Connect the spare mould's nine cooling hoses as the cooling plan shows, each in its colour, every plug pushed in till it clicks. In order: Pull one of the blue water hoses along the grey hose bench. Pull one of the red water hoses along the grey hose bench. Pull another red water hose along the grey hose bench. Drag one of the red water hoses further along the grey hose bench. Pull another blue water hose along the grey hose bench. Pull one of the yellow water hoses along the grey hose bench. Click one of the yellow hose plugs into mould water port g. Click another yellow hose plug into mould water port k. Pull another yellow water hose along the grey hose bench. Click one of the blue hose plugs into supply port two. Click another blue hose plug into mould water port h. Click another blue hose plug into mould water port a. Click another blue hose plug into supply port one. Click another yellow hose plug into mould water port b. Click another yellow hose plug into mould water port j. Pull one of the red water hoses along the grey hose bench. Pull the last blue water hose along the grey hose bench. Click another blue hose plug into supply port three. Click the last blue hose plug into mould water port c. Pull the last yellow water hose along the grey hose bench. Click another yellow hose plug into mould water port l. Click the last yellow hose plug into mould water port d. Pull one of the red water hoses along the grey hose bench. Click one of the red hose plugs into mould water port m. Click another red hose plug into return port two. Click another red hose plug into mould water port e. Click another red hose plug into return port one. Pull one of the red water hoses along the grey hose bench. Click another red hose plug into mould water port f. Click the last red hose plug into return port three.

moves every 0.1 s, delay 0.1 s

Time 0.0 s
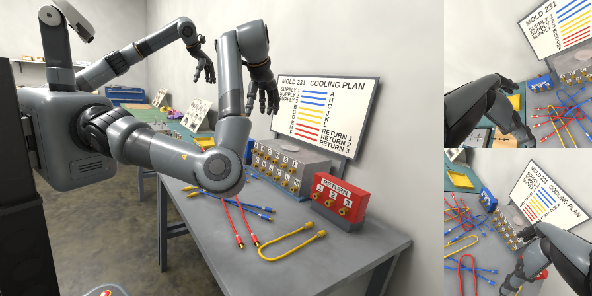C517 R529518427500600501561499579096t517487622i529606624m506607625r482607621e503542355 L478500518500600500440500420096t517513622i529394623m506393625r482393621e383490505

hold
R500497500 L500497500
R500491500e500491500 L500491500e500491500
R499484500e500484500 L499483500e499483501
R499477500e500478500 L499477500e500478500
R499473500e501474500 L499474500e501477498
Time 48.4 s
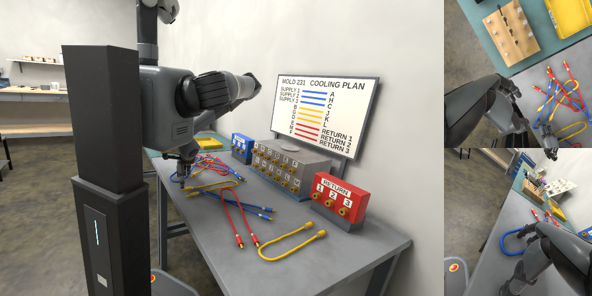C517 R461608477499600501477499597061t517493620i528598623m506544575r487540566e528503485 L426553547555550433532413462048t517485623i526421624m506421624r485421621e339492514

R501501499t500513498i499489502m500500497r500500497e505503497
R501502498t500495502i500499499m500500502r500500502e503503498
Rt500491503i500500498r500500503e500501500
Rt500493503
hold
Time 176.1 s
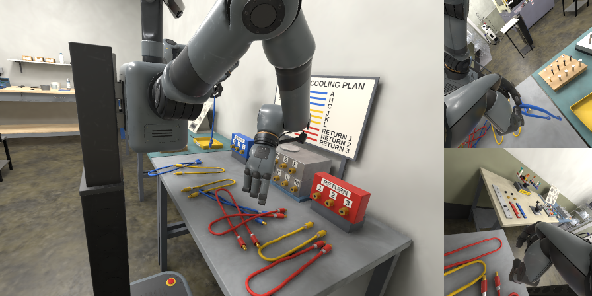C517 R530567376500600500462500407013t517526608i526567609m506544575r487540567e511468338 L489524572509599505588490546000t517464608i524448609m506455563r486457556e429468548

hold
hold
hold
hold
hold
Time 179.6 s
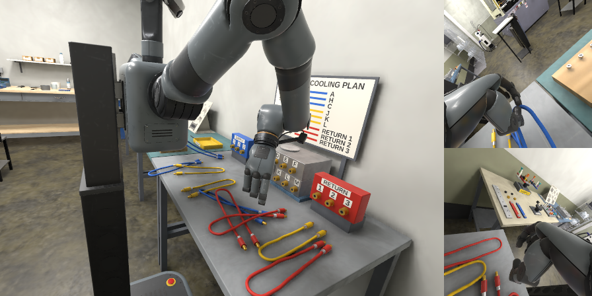C517 R530567376500600500462500407013t517526608i526567609m506544575r487540567e511468337 L441582542504600502593496538000t517464608i524448609m506455563r486457556e392488546

L480539493500500501500
L482537494500500501500
L484535495499500502500e517509511
L485531495e514511508
L484531493499500501500
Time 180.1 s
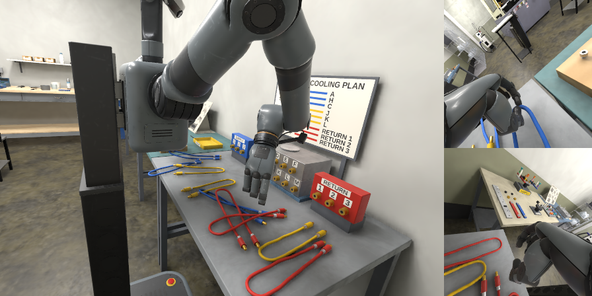C517 R530567376500600500462500407013t517526608i526567609m506544575r487540567e511468337 L431602539501600501593499537000t517464608i524448609m506455563r486457556e400490551

L486520494
L487510496
L489505496
L493503497
L497501499
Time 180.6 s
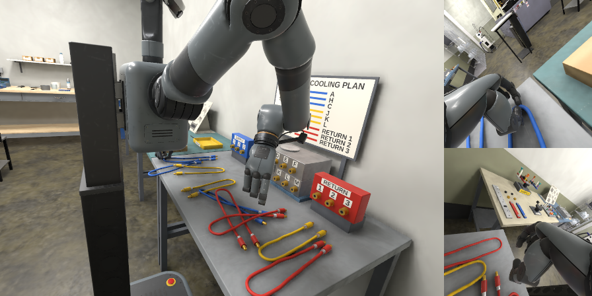C517 R530567376500600500462500407013t517526607i526567609m506544575r487540567e511468337 L424611535500600500593499537000t517464608i524448610m506455563r486457556e401492552

hold
hold
Lt503482491i499516489m500500501r500500501
Lt501499504i500499503m500501505r500501504
Lt500522512i502477510m500503508r500503507
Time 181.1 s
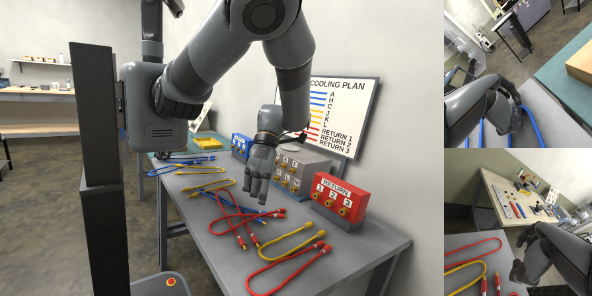C517 R530567376500600500462500407013t517526608i526567609m506544575r487540567e511468337 L424611535500600500593500537000t517464608i524448610m506455564r486458557e401492552

Lt500531511i503468510m500500507r500501506
Lt500536509i503465508m500500506r500500506
Lt500534505i503467504m500499505r500500504
Lt500529501i503471501
Lt499523499i502477499
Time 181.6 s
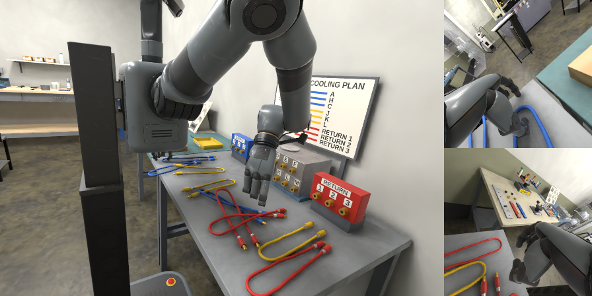C517 R530568375500600500462500407013t517526608i526567609m506544575r487540567e511468337 L424608535500600501593499537042t518494621i527414621m506456574r487459566e400491551

hold
Lt499493501i501488500
L496507501t500485501i500504501
L498504501t500482501i499514502
L498502501t500481500i498517502
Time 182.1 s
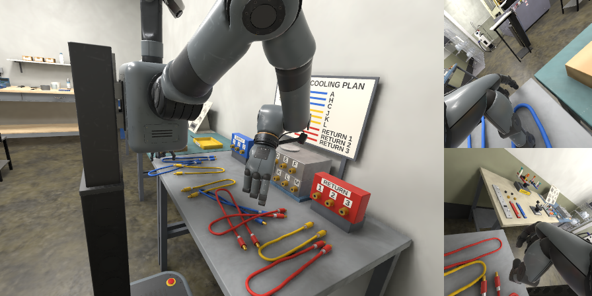C517 R529567376500600500462500407013t517526607i526567609m506544575r487540567e511468337 L424609535503600502593497537064t517507620i529397621m506456575r487460566e399491550

L500501501t500484499i498517501
L501499502t501487499i499515500
L502498502i499514500
L504493502t501499501i499514500
L508487503t500506502i499515500
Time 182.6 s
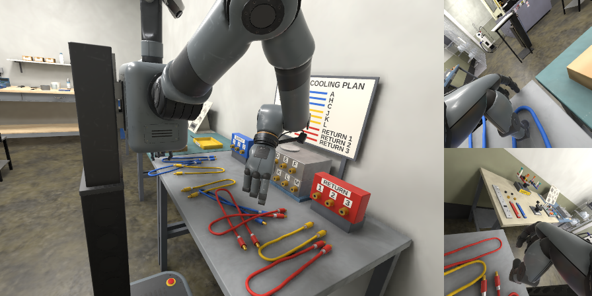C517 R529567376500600500463500407013t517526608i526567609m506544575r487540567e511468338 L424608536501600500593499538037t517488619i527412622m506456575r487460566e398491550

L509480502t500507501i500499500
L512470504i501494500
L511468505t500503500i501492501
L509476503
L506486502500500501500i500498500
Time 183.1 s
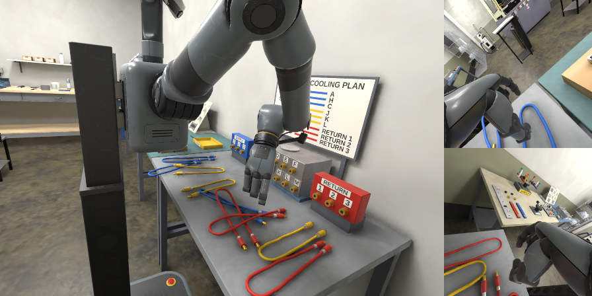C517 R530567376500600500462500407013t517526608i526567609m506544575r487540567e511468337 L430594538501600500593499537043t517495621i527413622m506456575r487460566e392487546

hold
hold
hold
hold
hold
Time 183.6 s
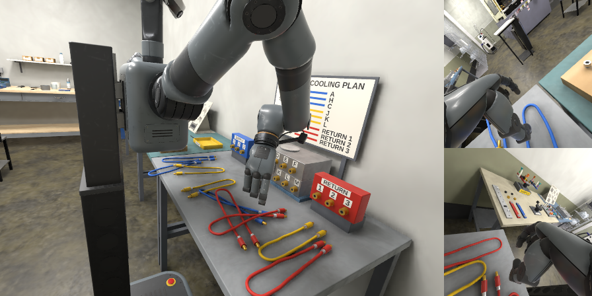C517 R530567376500600500462500407013t517526607i526567609m506544575r487540567e511468337 L431592538500600500593500537044t517495621i527412622m506456575r487460566e392487546

hold
Re500513490
Re500525482
Re501526483
Re501520487
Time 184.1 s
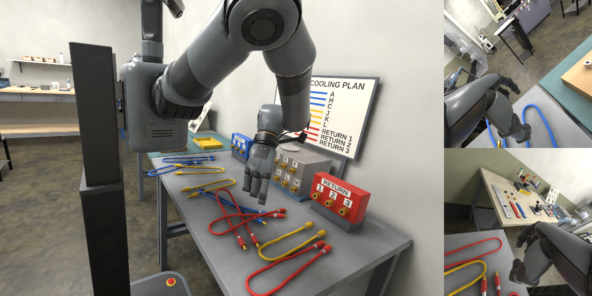C517 R530567376500600500462500407013t517526607i526567609m506544575r487540567e511476332 L430592538500600500593500537044t517495621i527412622m506456575r487460566e392487546

Re500515491
hold
Re501508496
hold
Re501506497
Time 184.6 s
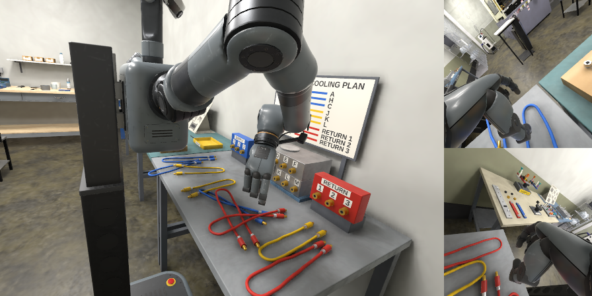C517 R530567376500600500462500407013t517526607i526567609m506544575r487540567e511481329 L431592538500600500593500537044t517495621i527412622m506456575r487460566e392487546

hold
hold
Re500504498 L500500500
hold
hold
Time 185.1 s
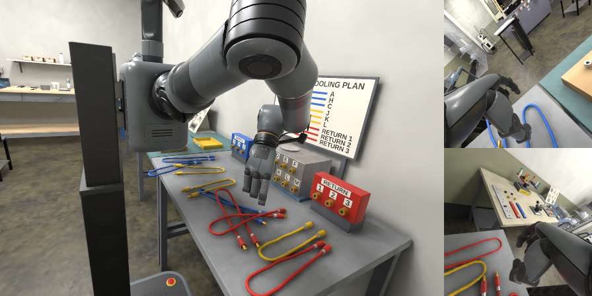C517 R530567376500600500462500407013t517526607i526567609m506544575r487540567e512483328 L431592538500600500593500537044t517495621i527412622m506456575r487460566e392487546

hold
Re500504498
hold
hold
R499500500
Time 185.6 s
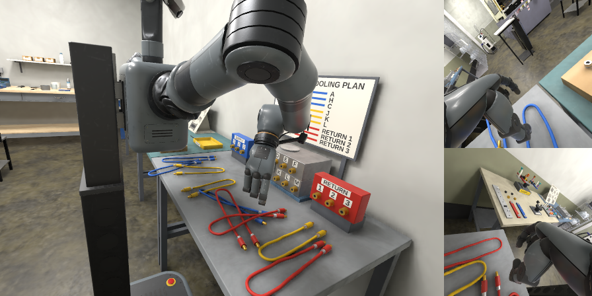C517 R530567376500600500462500407013t517526607i526567609m506544575r487540567e512484327 L431592538500600500593500537044t517495621i527412622m506456575r487460566e392487546

hold
Re500504498
hold
hold
hold
